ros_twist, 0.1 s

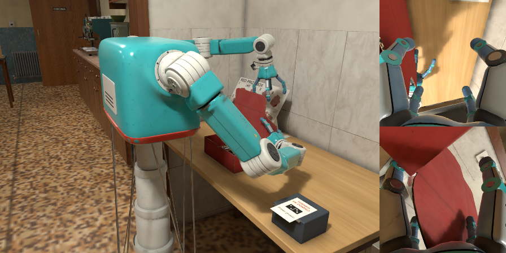R 492 -56 138, 14 99 -2, -14 4 99, 126, tips 0 -73 123, 73 0 123, 0 73 123, -73 0 123. L 556 2 304, 24 1 -97, 67 73 17, 106, tips 0 60 123, 60 0 124, 0 -60 123, -60 0 123. Base. Camera -308 -997 607, 41 85 -34, 90 -43 -1

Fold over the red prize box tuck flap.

right_twist: {linear: {x: 0.000, y: -0.003, z: 0.005}, angular: {x: 0.03, y: 0.01, z: 0.00}}
right_gripper: {position: 0.126}
right_thumb: {thumb_x: 0.000, thumb_y: 0.000, thumb_z: 0.000}
right_index: {index_x: 0.000, index_y: 0.000, index_z: 0.000}
right_middle: {middle_x: 0.000, middle_y: 0.000, middle_z: 0.000}
right_ring: {ring_x: 0.000, ring_y: 0.000, ring_z: 0.000}
left_twist: {linear: {x: -0.139, y: -0.007, z: -0.012}, angular: {x: -0.07, y: 0.25, z: 0.00}}
left_gripper: {position: 0.106}
left_thumb: {thumb_x: 0.000, thumb_y: 0.000, thumb_z: 0.000}
left_index: {index_x: 0.000, index_y: 0.000, index_z: 0.000}
left_middle: {middle_x: 0.000, middle_y: 0.000, middle_z: 0.000}
left_ring: {ring_x: 0.000, ring_y: 0.000, ring_z: 0.000}
cmd_vel: {linear: {x: 0.000, y: 0.000}, angular: {z: 0.00}}
